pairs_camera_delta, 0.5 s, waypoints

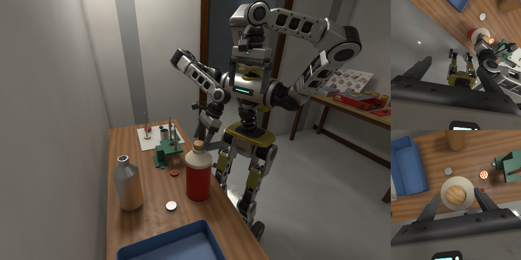R 20 45 844, -40 86 31, -35 -46 82, 84. L 172 -148 657, -1 88 48, -71 -34 61, 110. Base. Camera 753, 1 -88 -48

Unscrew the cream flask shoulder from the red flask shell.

R: position x=-19 y=-64 z=+35 rotation rx=+2.1 ry=-24.1 rz=-17.6 grip=-38 | L: position x=-15 y=+17 z=+16 rotation rx=+0.0 ry=+2.6 rz=+1.5 grip=-7 | base forward=+0 left=+0 turn_left=+0.0
